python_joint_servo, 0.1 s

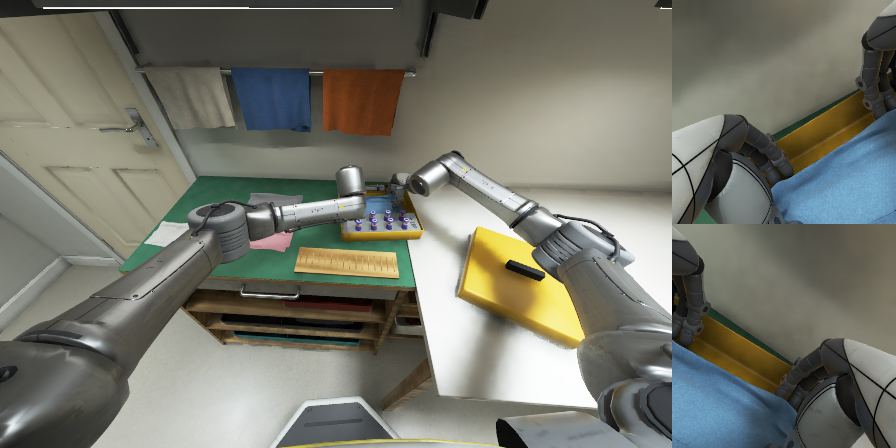R joints 49 49 -41 77 -135 52 -142, 780 -261 28, 17 10 -98, 99 -4 16, 44, tips 14 20 134, 25 80 135, 6 81 135, -11 81 131. L joints 71 12 -77 67 26 -63 86, 781 -116 28, 16 -10 -98, -99 1 -16, 46, tips 13 -19 134, 25 -81 136, 6 -82 135, -12 -82 131. Torso joints 664. Base. Head -4 45. Camera 137 -7 564, 70 -4 -71, -6 -100 0
right.servo_j([0.859, 0.864, -0.717, 1.345, -2.357, 0.903, -2.474])
right.gripper.move(0.044)
right.move_thumb(0.014, 0.020, 0.134)
right.move_index(0.025, 0.080, 0.135)
right.move_middle(0.006, 0.081, 0.135)
right.move_ring(-0.011, 0.081, 0.131)
left.servo_j([1.232, 0.204, -1.336, 1.178, 0.448, -1.103, 1.503])
left.gripper.move(0.046)
left.move_thumb(0.013, -0.019, 0.134)
left.move_index(0.025, -0.081, 0.136)
left.move_middle(0.006, -0.082, 0.135)
left.move_ring(-0.012, -0.082, 0.131)
torso.move(0.664)
base.move(0.000, 0.000, 0.000)
head.move(-0.064, 0.792)

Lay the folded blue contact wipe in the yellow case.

right.servo_j([0.854, 0.869, -0.717, 1.352, -2.357, 0.902, -2.473])
right.gripper.move(0.052)
right.move_thumb(0.013, 0.015, 0.135)
right.move_index(0.025, 0.082, 0.135)
right.move_middle(0.006, 0.083, 0.135)
right.move_ring(-0.011, 0.083, 0.131)
left.servo_j([1.228, 0.206, -1.332, 1.187, 0.455, -1.106, 1.503])
left.gripper.move(0.057)
left.move_thumb(0.012, -0.010, 0.134)
left.move_index(0.025, -0.085, 0.136)
left.move_middle(0.006, -0.086, 0.135)
left.move_ring(-0.012, -0.086, 0.131)
